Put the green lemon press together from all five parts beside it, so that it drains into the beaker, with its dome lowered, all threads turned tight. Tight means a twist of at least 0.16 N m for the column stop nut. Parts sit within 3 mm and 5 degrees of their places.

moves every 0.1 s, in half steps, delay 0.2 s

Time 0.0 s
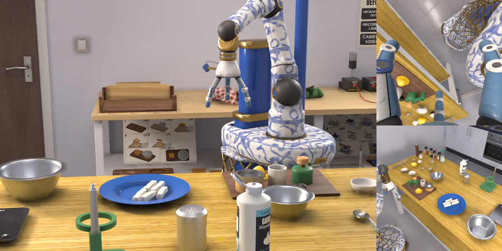C514 R535610792500600500588500547142t500418647i571541647m429541647e580531858

hold
R500494500
R500480500e500482500
R500464500e500464500
R500456500e500456500
R500458500e500458500
R500468500e500462498
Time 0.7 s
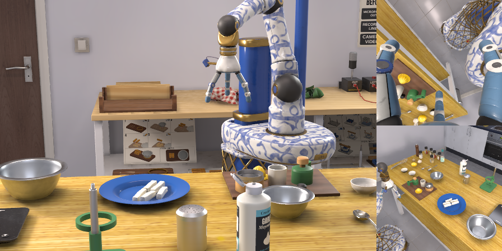C514 R535604793500600500588500547142t500418647i571541647m429541647e580527858

R500484500e500478498
hold
R500500500
hold
hold
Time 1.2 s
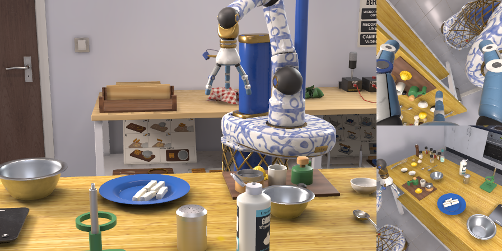C514 R535599793500600500588500547142t500418647i571541647m429541647e580520858

B500499500
B501495498
B502490495
B503484493
B503478490
B504472488
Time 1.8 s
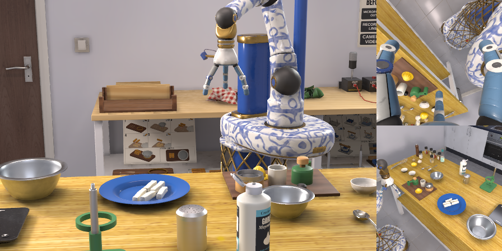C514 R532599791500600500589500546142t500418647i571541647m429541647e578520856

B505467486
B506462483
B507458481
B507454479
B507450478
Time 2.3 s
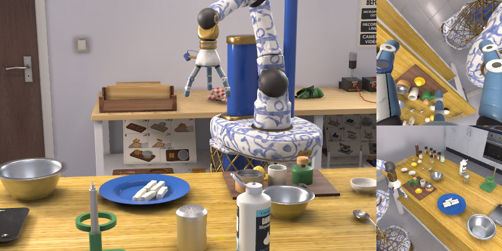C514 R515599784500600500591500541142t500418647i571541647m429541647e566520847

B508447477
B509444475
B509442474
B508440474
B508439473
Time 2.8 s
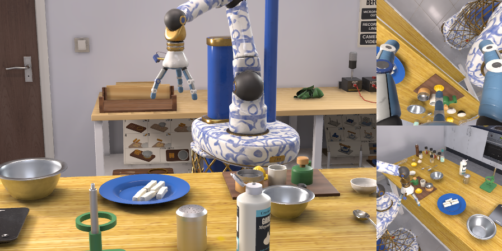C514 R486599774500600500594500533142t500418647i571541647m429541647e543520833

B509439473
B509440473
B509440473
B509441474
B509443475
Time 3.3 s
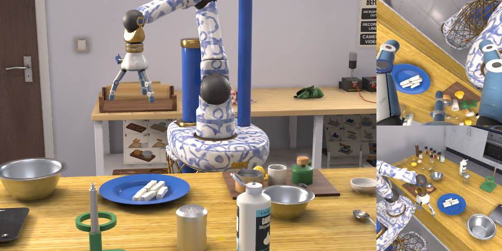C514 R452599766500600500597500523142t500418647i571541647m429541647e514520819

B508446476
B507449478
B507452479
B507457480
B506461483
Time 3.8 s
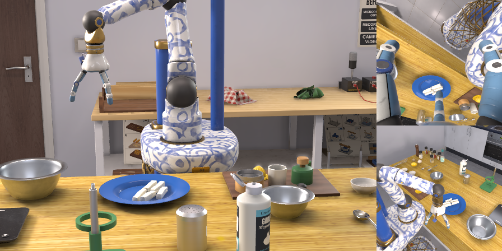C514 R420599762500600500599500515142t500418647i571541647m429541647e487520809

B505466485
B505471487
B504476490
B503482492
B502488494
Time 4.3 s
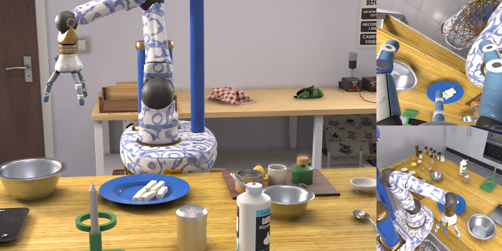C514 R401599761500600500600500509142t500418647i571541647m429541647e468520803

B501494497
hold
hold
R507502480497502499500t500503500i497499500m503499500
R513504455496506500500t500509500i493496500m507496500
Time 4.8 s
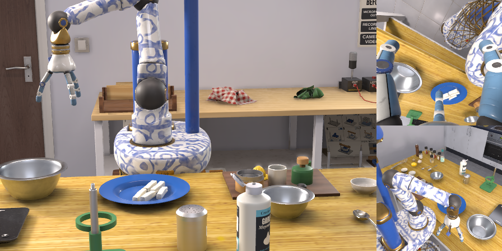C514 R395599761500600500600500507142t500418647i571541647m429541647e463520802

R524506430491508501500t500512500i490494500m510494500
R530506413488510500500t500510500i491494500m509494500
R532508403488510500500t500507500i491495500m509495500
R531510401488510500500t500506500i491495500m509495500
R532508400486512499500t500505500i491495500m509495500
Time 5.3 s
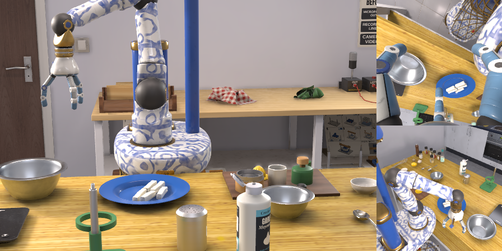C514 R400600744500600494600500501121t500431647i560534647m441534647e462519798

R534508399486512499500t500506500i491495500m509495500
R534508399486512499500t500507500i491495500m509495500
R532508400486512499500t500508500i491494500m509494500
R532508400485512497500t500508500i490494500m510494500
R532508400485510497500t500508500i490494500m510494500
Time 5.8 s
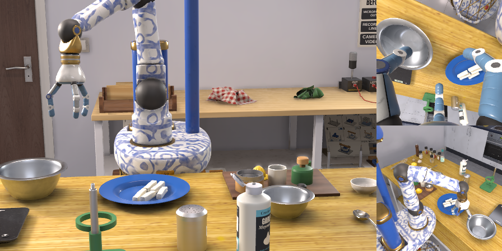C514 R409603717499599483599499490094t500441647i546527647m454527647e461517787

R532508400486510499500t500508500i490494500m510494500
R532508400486512499500t500508500i489494500m511494500
R532508400485512497500t500510500i490494500m510494500
R532510400485510497500t500512499i495497499m505497499
R531508399485510497500t500512499i496498499m504498499
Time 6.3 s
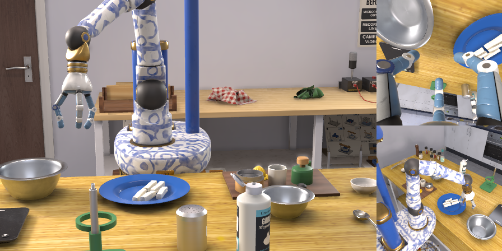C514 R417605692498596474598497481066t500452647i533519647m467519647e462516771

R531508399485510497500t500503499
R532508400485512497500t500507498i487493496m513493496
R534508399485510497500t500501500i499500500m501500500
R531508399486510496500t500503501
R531508399485510495500t500502501
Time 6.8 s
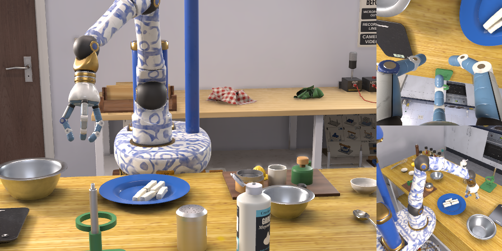C514 R427608662497592461595490471039t500467645i521512645m479512645e466519753

R533508398484510496500t500502500i501500500m499500500
R532508400484510496500t500511496i485491494m515491494
R531508399484510496500t500501500i501500500m499500500e519534438
R531508399485510495500t500506499i494496498m506496498
R533508398485510495500t500496502i508505503m492505503
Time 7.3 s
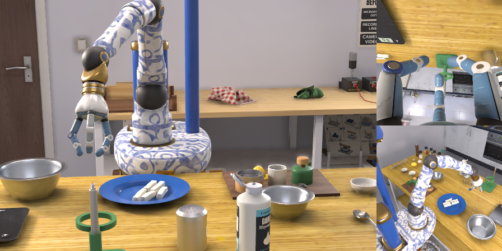C514 R436610635497587451592483464029t500474644i518511644m482510644e469526736

R531508399485510495500
R532508400484510496500
R534510399484508496500
R531512401485508495500
R525514407487508494500
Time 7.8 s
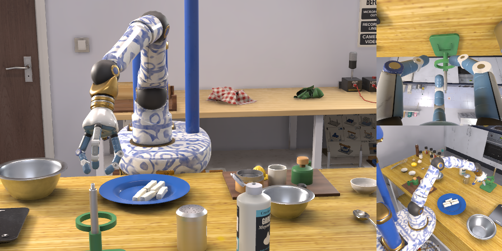C514 R445613607496581442587474458042t500471646i525515646m475514646e474538719

R515520422489504497500
R506526439493502500500
R501524458
R500518472
R496508486
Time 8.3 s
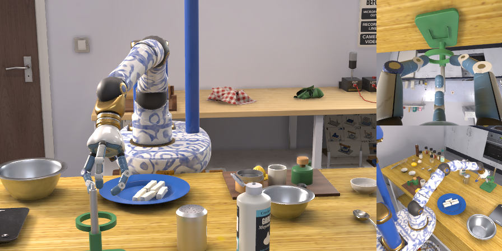C514 R450618587496577437584468456042t500471646i525515646m475515646e474555704

hold
R500498500
hold
hold
hold
